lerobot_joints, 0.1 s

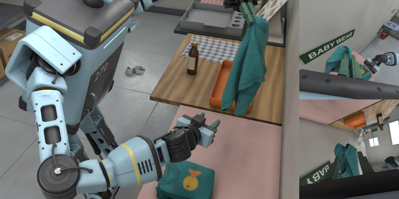R joints 71 54 -63 106 -51 31 -60, 507 -102 1037, 26 94 -23, -96 28 4, 44. L joints 131 39 -86 95 105 -45 6, 573 52 1320, 51 -73 -46, -82 -57 0, 5. Torso joints 468. Base. Camera 599 -904 1703, -28 75 -60, 94 35 0
{"right_j1.pos": 71.4, "right_j2.pos": 53.5, "right_j3.pos": -63.1, "right_j4.pos": 106.1, "right_j5.pos": -51.2, "right_j6.pos": 31.1, "right_j7.pos": -60.4, "right_grip.pos": 40, "left_j1.pos": 131.4, "left_j2.pos": 39.1, "left_j3.pos": -85.5, "left_j4.pos": 94.8, "left_j5.pos": 104.7, "left_j6.pos": -44.8, "left_j7.pos": 5.9, "left_grip.pos": 5, "t1.pos": 468.1, "forward.pos": 0.0, "left.pos": 0.0, "turn_left.pos": 0.0}

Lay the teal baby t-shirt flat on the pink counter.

{"right_j1.pos": 65.5, "right_j2.pos": 47.1, "right_j3.pos": -56.3, "right_j4.pos": 98.7, "right_j5.pos": -43.8, "right_j6.pos": 38.3, "right_j7.pos": -72.5, "right_grip.pos": 40, "left_j1.pos": 131.4, "left_j2.pos": 39.2, "left_j3.pos": -85.5, "left_j4.pos": 94.8, "left_j5.pos": 104.7, "left_j6.pos": -44.7, "left_j7.pos": 5.9, "left_grip.pos": 1, "t1.pos": 468.1, "forward.pos": -0.1, "left.pos": -0.2, "turn_left.pos": 0.0}
